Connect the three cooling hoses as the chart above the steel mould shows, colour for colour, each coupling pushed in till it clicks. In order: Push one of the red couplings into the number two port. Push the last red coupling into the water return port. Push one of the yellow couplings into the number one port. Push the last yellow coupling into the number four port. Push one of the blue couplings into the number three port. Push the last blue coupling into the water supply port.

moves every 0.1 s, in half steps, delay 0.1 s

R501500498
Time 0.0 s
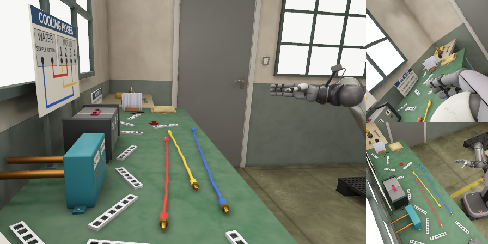C513 R583522459401504488488500599081t513490603i518589604m503590605r489590602e669524501

B503501502
B510502506
B521505512
B532507517
B541510523
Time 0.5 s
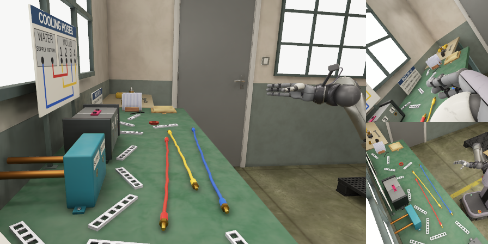C513 R574521454401503484484500599081t513490603i518589604m503590605r489590602e659524500

B549512528
B556514531
B561515534
B563516536
B565516537
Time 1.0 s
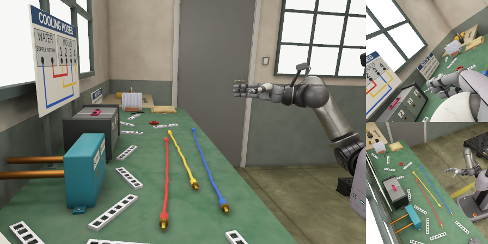C513 R540522436404504473473500596081t513490603i518589604m503590605r489590602e620524491

B565516537
B564516537
B560515535
B555514531
B548512527
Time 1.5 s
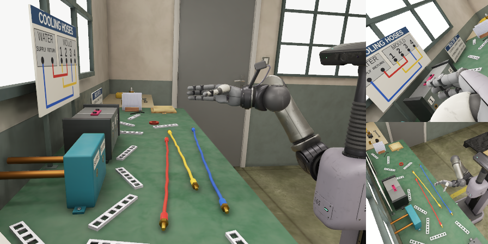C513 R506522410408504460460500592081t513490603i518589604m503590605r489590602e578524476

B541510523
B531507518
B521505512
B511502506
hold
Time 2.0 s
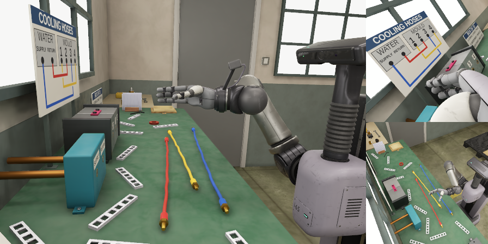C513 R493522397411504455455500589081t513490603i518589604m503590605r489590602e560524467

hold
hold
hold
hold
R501498498
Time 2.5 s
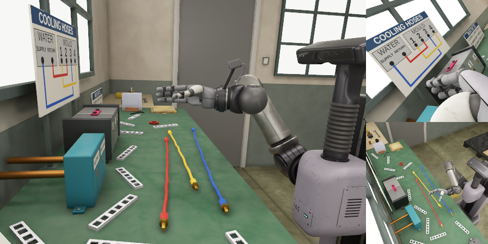C513 R493522398411504455455500589081t513490603i518589604m503590605r489590602e560524467

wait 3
Rm500499500
Ri498500500m500484499r500491501
Ri496500500m500463488r500464495
Ri496500500m501454468r502447472
Ri497500500m502466464r502458456
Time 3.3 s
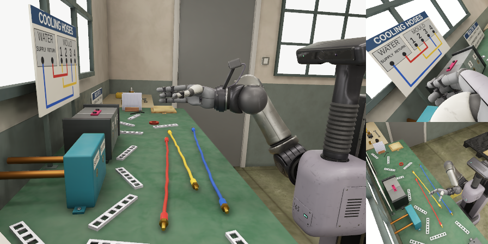C513 R493522398411503455455500589072t513490603i515589604m503561598r489564601e560524467

Rm501485474r502482465
Rr501497483
Rm500499494r500499494
Rt500501500r500500495
R500504511501506498500t500509501i500492501
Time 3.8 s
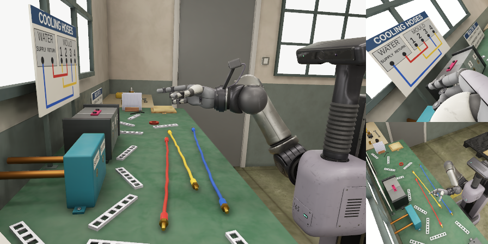C513 R493522398411504455455500589060t513490603i513589604m505536564r492533557e560524467

R498510529502514494500t500514501i500489501
R496518552504526489500t500514501i500486501m500500499
R494524568506534485500t500512500i500487500
R493530581506540483500t500505500i500494500
R493532587507544481500t501519498i501482498m500500498r500501498
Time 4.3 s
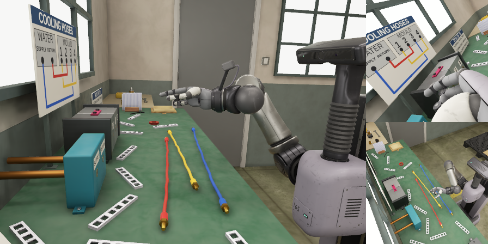C513 R492525407406510468468501595034t513507605i513571605m505536562r491533555e561524468

R493534589505546481500t500504500i500496500m501500500r500501500
R492532591503546480500t501517497i501483497m500500499r500500499
R490534590503546480500t499494501i499506501m500500501r500500501
R490536590501546481500e502500505
R490536590501546481500t499491501r500500501e511492498
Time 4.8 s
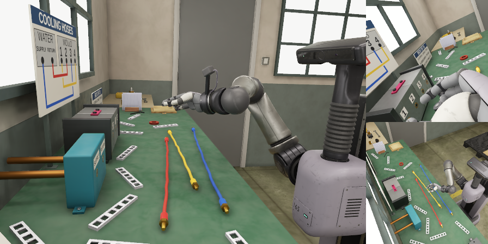C513 R489534429403525503503500600023t513515605i513564605m505536562r491534555e561525471

R490536590499546480500e515488493
R490536590497546480500e514490492
R490538590496546482500e511490487
R490540590494546481500e509490482
R489540592494546483500e508488479
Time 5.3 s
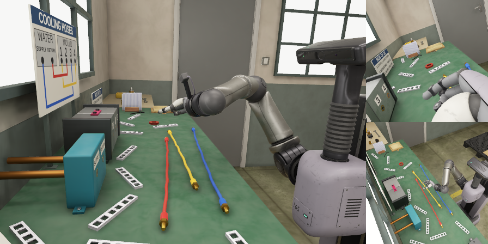C513 R487542449414538532535499594028t512511605i512567606m505536562r491534555e564523469

R489542592492546482500e503492475
R487542591491544484500e495496473
R487546591489544483500e487500472
R487548593489544483500e479504471
R487552593488546485500e471510468
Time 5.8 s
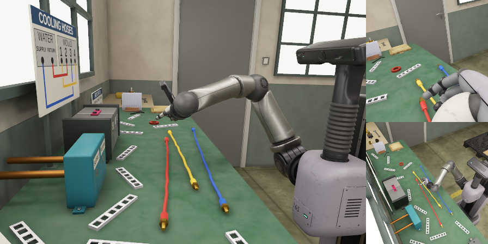C513 R485551467431550552560499580028t512511605i512567606m505536562r491534555e563522464

R487556593486546486500e461518473
R488562589485544488500e455526477
R488570585487542489500e449538494
R491572569490534492500
R493568548494524493500
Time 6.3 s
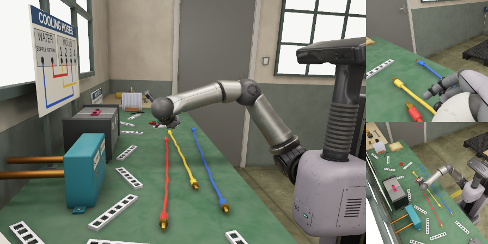C513 R483566488457562566583499556028t512511605i512567606m505536562r491534555e553528460

R498550527
R500528511498506499500
hold
hold
hold
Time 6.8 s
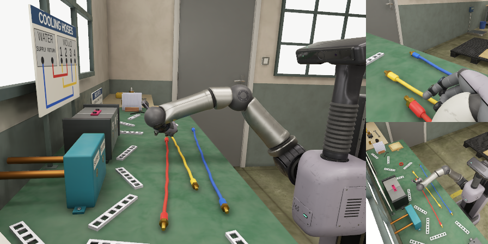C513 R483573492462564567586498551028t512511605i512567606m505536562r491534555e550531461

hold
hold
hold
R503496497
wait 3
R510510512496502499500t500506500i500495500
R518522526495504496500
R521534536495506496500t500506500i500494500
R519542535495504496500t500505500i500493500
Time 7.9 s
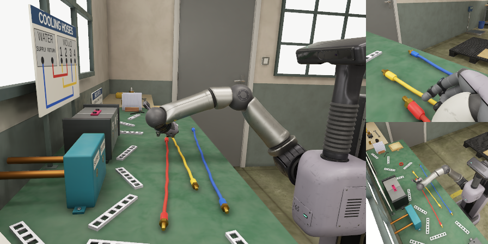C513 R485576495464566566587498549020t512517605i512563606m505536562r491534555e551531464

R514540525t500505500i500493500
R510536512t500505500i500493500
R507522505t500505500i500493500
Rt500505500i501493500
Rt500505500i501493500
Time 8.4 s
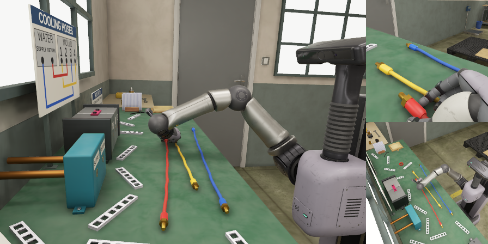C513 R487582498465567566587498548008t513523605i513553606m505536562r491534555e551532467

Rt500506499i501492498
Rt501519494i503480492m500500498r500500499
Rt503530487i506470485m500500497r500500497
Rt504533485i507469483
Rm500500497
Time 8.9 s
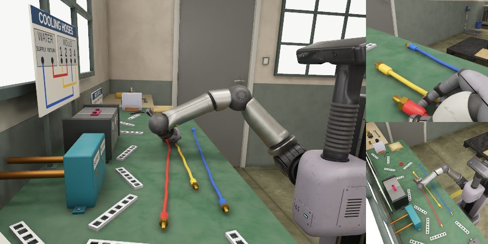C513 R487582498466567566588498548004t512526605i513548606m505537560r491534553e551532467

Rr501500498
Rm500500497r501500498
Ri507469483r500500498
R499500497
R497486497500498500500m500500498r500500498
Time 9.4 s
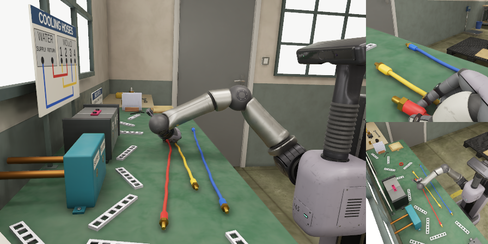C513 R487582498465567566587498549004t512526605i513548606m505537557r491534551e551532467

R497468497502494501500
R493438491501484503500
R490416486503474503500t506532485i507468482m500500498r500501498
R483412477501464503500
R476420472502458501500
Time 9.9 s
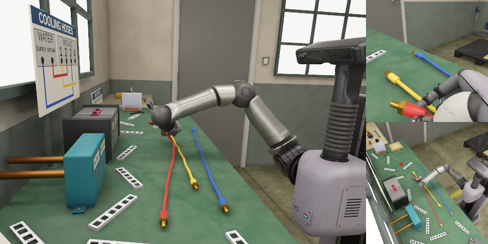C513 R485572497459567562582498557003t508527604i513548606m505537554r491535548e554529467

R470436465502454501500
R465450462502452501500m500501499r500501499
R463462461500450500500
R463470461500450500500t513532486
R465478462500450500500
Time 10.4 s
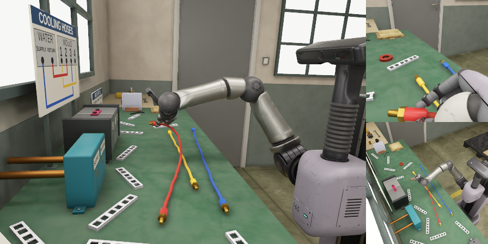C513 R477561489439566543556498583001t502528603i514546605m505538553r491536547e562523468

R468484460500452500500t514532486i506470482
R470490461498452499500t514529488i505474485
R470494461498452499500t515521494i502484492
R472500462498452499500t518518496i502490495
R473506462499452497500t519518497
